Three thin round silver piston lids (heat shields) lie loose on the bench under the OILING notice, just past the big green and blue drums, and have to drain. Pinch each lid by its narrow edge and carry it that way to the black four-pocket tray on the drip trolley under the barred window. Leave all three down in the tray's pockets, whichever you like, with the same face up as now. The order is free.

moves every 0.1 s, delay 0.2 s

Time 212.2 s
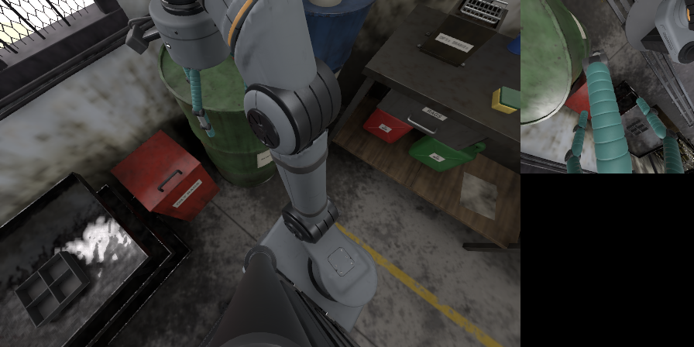C569 R471582321500600499577500436128e505541286 E539569

hold
E491495
E467484
E434467
E402451
E378438
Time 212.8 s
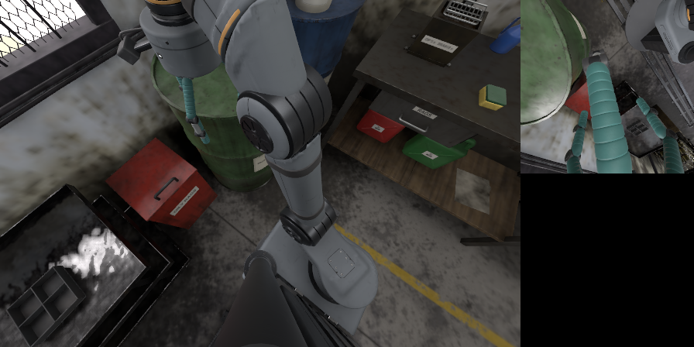C567 R465582318500600499582500442128e501542286 E535567

E367433
E371435
E391445
E423462
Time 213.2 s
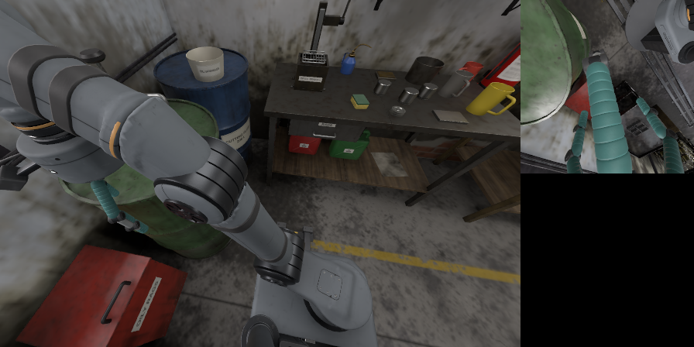C552 R427587288500600499600500490128e475547277 E505552

hold
hold
hold
hold
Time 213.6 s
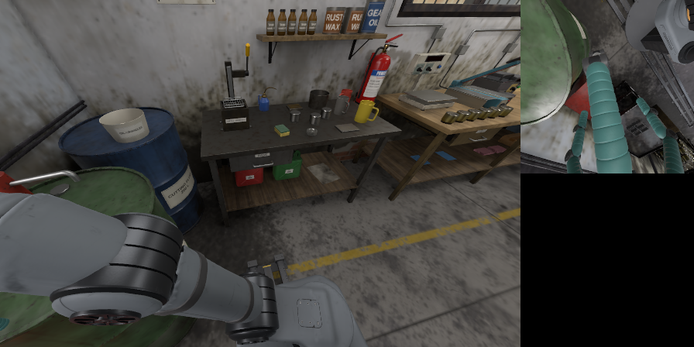C543 R413590262500600500598500522128e461550267 E487543

hold
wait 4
Re504494501
R500501500e507490502
Re507488503
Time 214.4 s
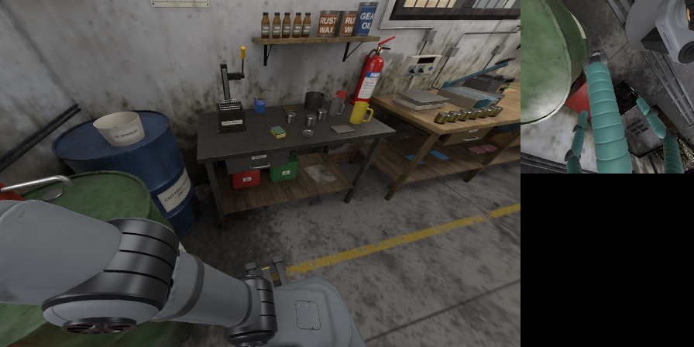C542 R412591260500600500597500524128e460550266 E486542

Re507488503
Re508485502
Re509483501
Re509481501
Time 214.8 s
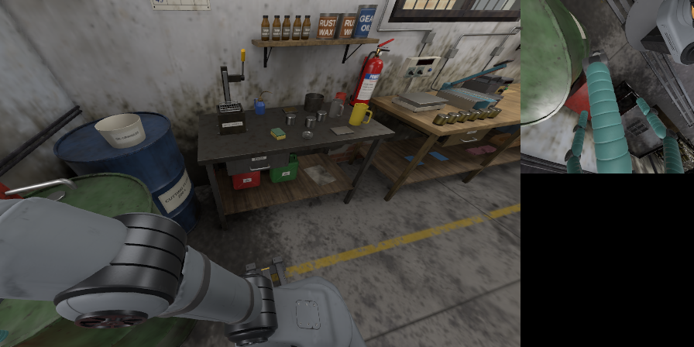C542 R412594260501600500597499524128e463549267 E486542

Re509480502
Re508479502
R499500500e508479501
Re507478501
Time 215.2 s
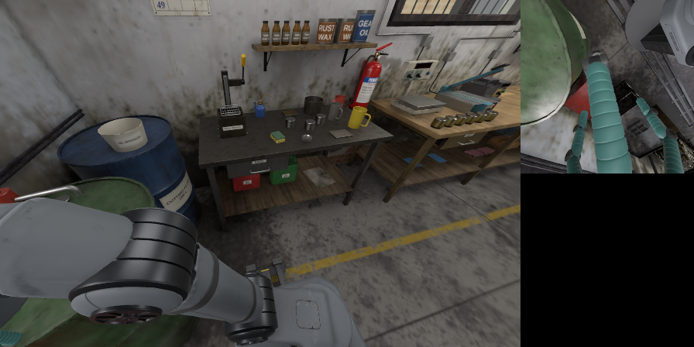C542 R412600260501600500597499524128e466547267 E486542

Re506477501
Re506477501
Re505478501
Re504478501
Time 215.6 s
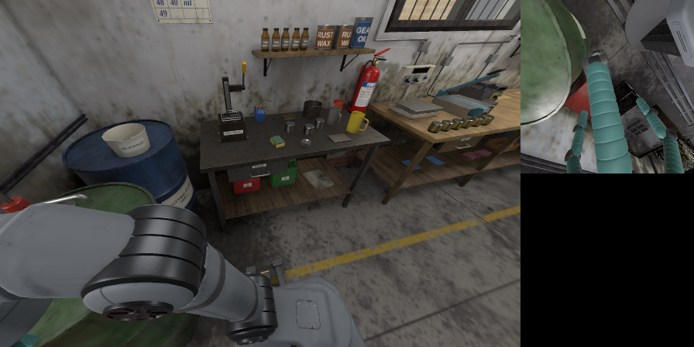C542 R412610260501600500597499524128e469547268 E486542

Re503478500
Re502478500
Re501479500
Re500480500
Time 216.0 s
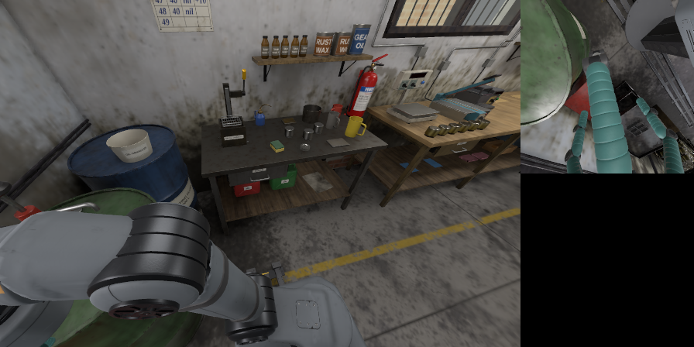C542 R412619260501600500597499524128e470546268 E486542

Re499480500
Re499480500
Re498480500
R500499499e497480500
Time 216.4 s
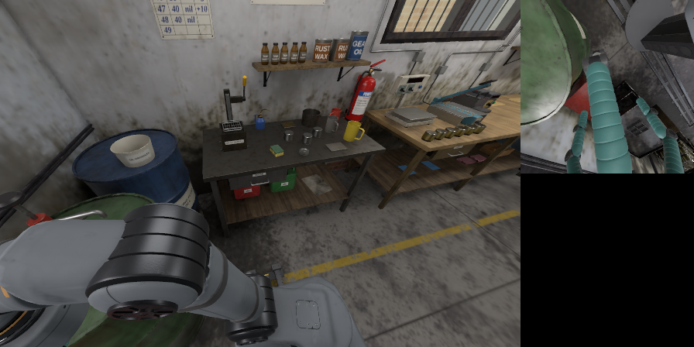C542 R412628260501600500597499524128e470547268 E486542

Re497480499
Re497482499
Re497485500
Re497488500
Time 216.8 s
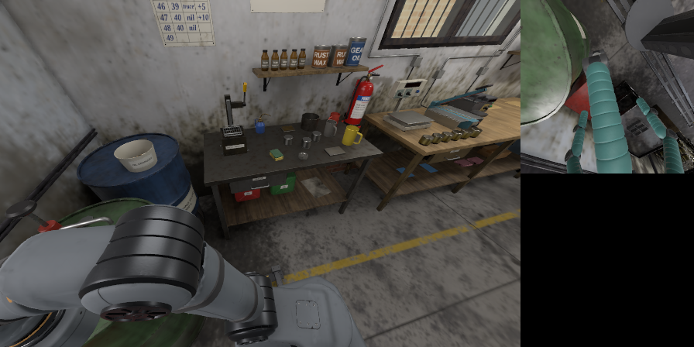C542 R412637260501600500597499524128e468547267 E486542

Re498490500
Re498492500
R500499500e499493500
Re499495500
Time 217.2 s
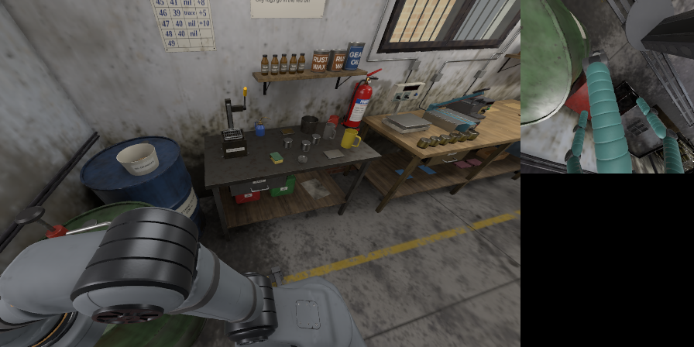C542 R412643260501600500597499524128e466548267 E486542

hold
hold
hold
R500499512500499500460
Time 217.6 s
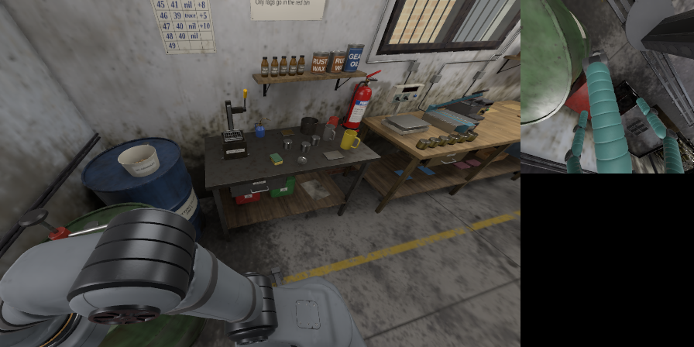C542 R412646260501600500597499524128e465548267 E486542

R500500525500499500460
R501500539500498500460
R502501548500497500460
R503501553500497500500
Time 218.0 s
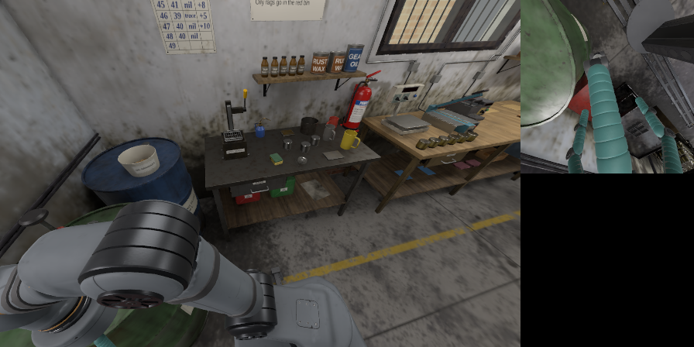C542 R412646267501600500597499525120e466548270 E486542

R505502554500496500500
R507502554500495500500
R509503554500495500500
R511504554501496500500
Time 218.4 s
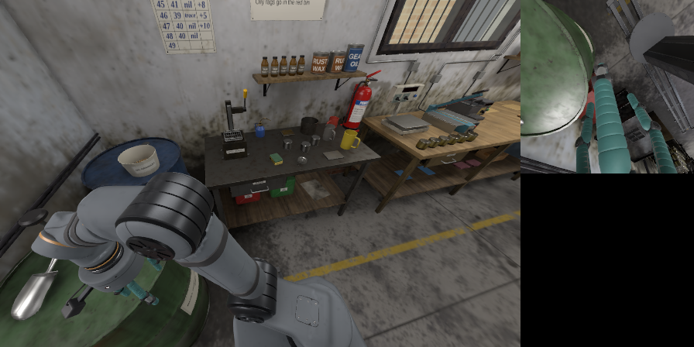C542 R414646290501600499595500531085e467548281 E486542

R513504553501495500500
R515504552501495500500
R517505552501495500500
R519505551500494500500
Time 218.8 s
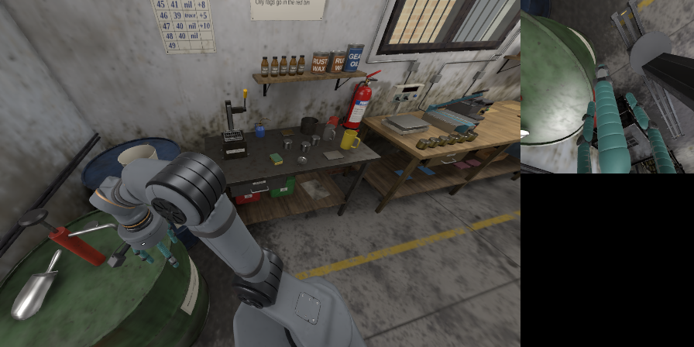C542 R418648310501600499593500537084e469549294 E486542

R521506549500494500500
R524507549501494500500
R526507548501494500500
R527507546501494500500
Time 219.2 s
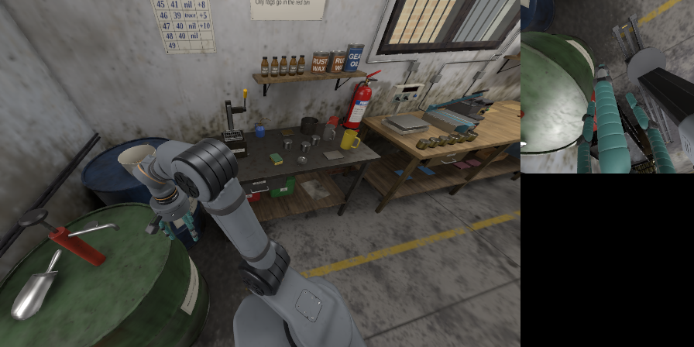C542 R428651335501600499589500546084e472550307 E486542

R529507546501494500500
R531507544500494500500
R533508543500494500500
R535509541501495500500
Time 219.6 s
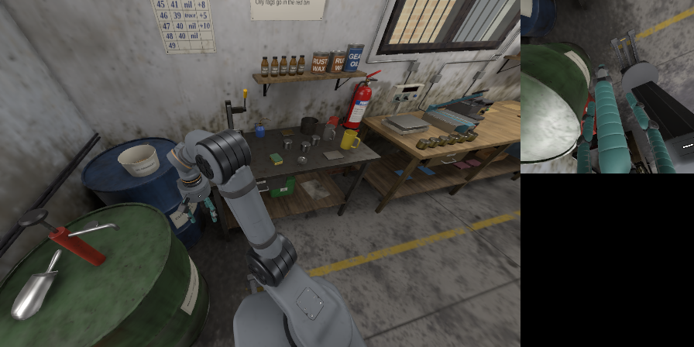C542 R440654356500600499584500554084e477552319 E486542

R536509540501495500500
R537509539501495500500
R539509537501495500500
R541510535500495500500
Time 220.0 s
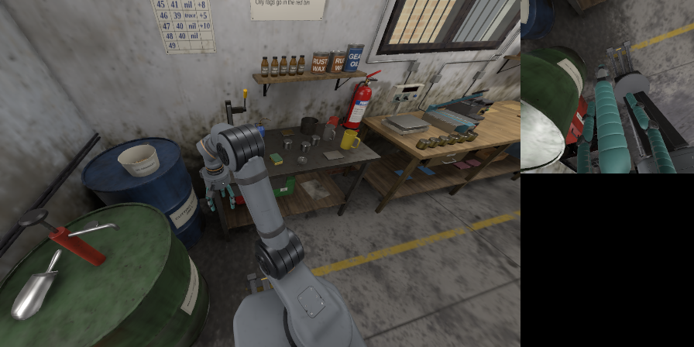C542 R455658374500600499579500561084e485555331 E486542

R541510533500495500500
R543510532501496500500
R544510530501496500500
R543510528501496500500
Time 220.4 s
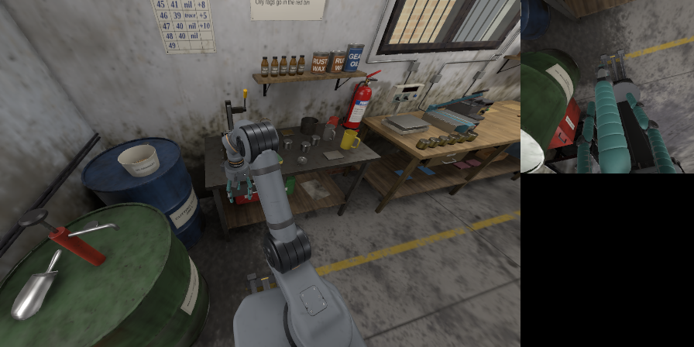C542 R473662389500600499574501568084e494558342 E486542

R540510525501497500500
R532508519
R522505512500499499500
R510502506
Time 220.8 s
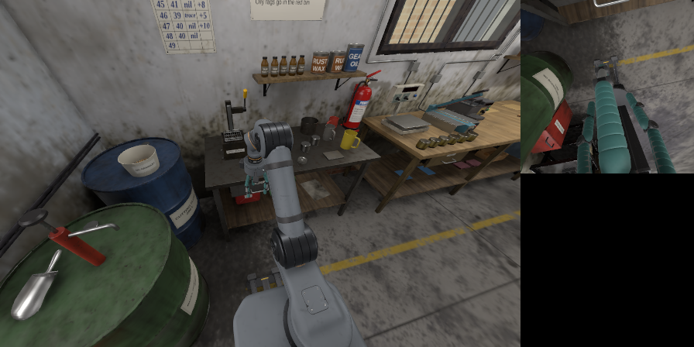C542 R491667401499600500570501571084e505562351 E486542

hold
hold
R500499500
hold
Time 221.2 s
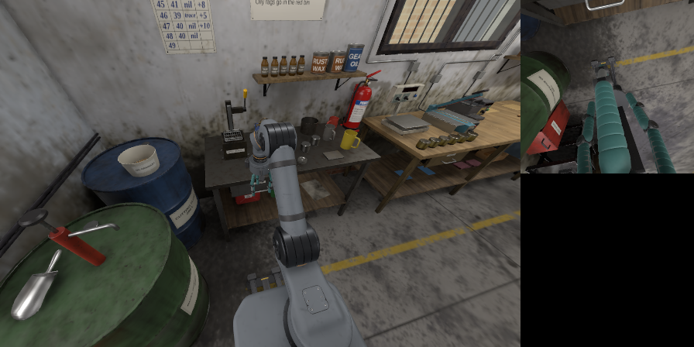C542 R495668403500600499570500572084e508564354 E486542

R500500500 B506500494
B516500482
B528500470
B538501459
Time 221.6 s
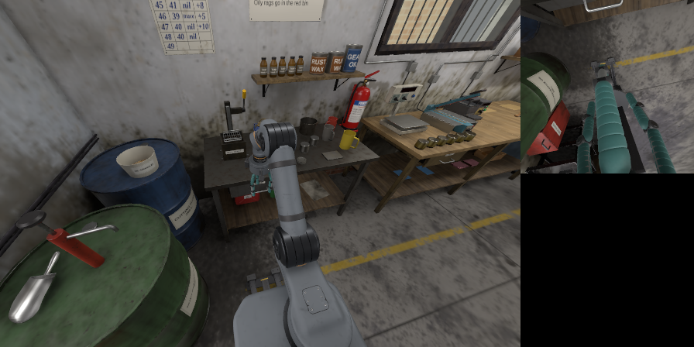C542 R495667404500600500570500572084e508564355 E486542

B548503449
B555505441
B560507436
B563510432
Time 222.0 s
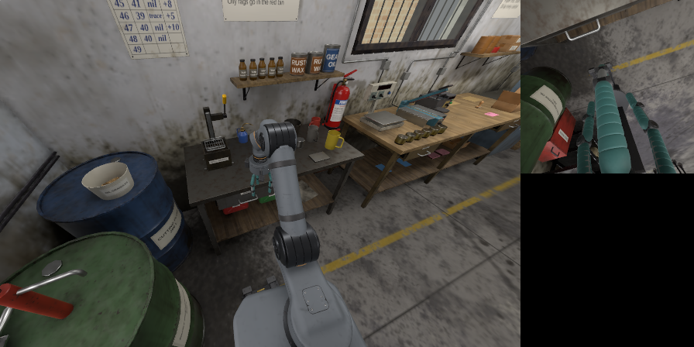C542 R495667404500600500570500572084e507564351 E486542

B563514431
B561518433
B556520437
B550520443
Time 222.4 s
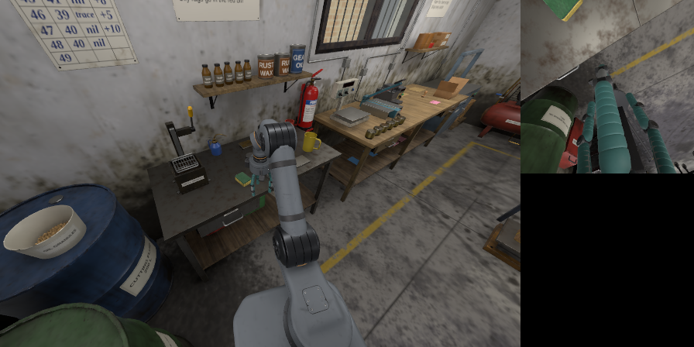C542 R496668403500600500570500572084e508564350 E486542

B542518450
B532516460
B522513472
B512507484
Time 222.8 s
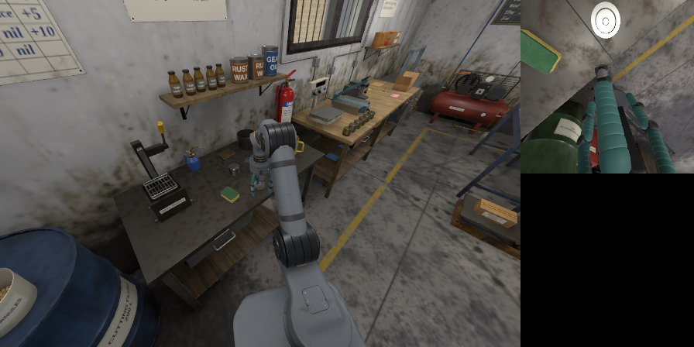C542 R496668403500600499570500572084e509564353 E486542

hold
hold
hold
hold
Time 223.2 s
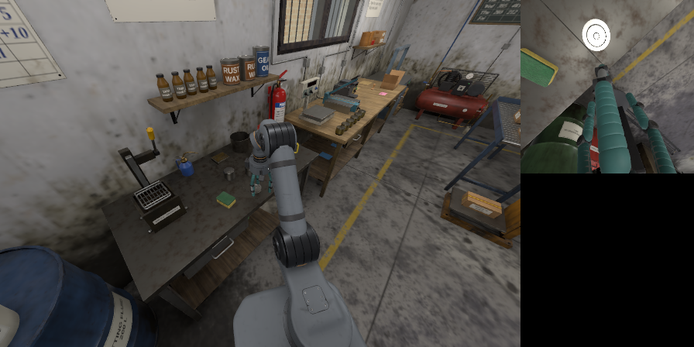C542 R495668403500600499570500572084e508564354 E486542

hold
hold
hold
R498503508
